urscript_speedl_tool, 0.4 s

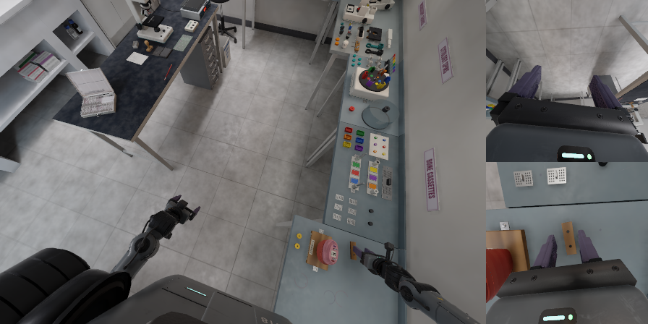R 569 915 -102, 6 94 33, 98 0 -19, 43. L -254 802 103, 9 90 43, -86 -15 48, 94. Base. Camera 985, 0 93 36, 100 0 0

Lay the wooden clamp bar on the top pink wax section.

speedl(in_tool([-0.031, 0.001, 0.086, 0.00, 0.01, 0.00]), a=5) # right
rq_move(140) # right
speedl(in_tool([0.000, 0.000, 0.000, 0.00, 0.00, 0.00]), a=5) # left
rq_move(0) # left
set_base([0.000, 0.000, 0.000])
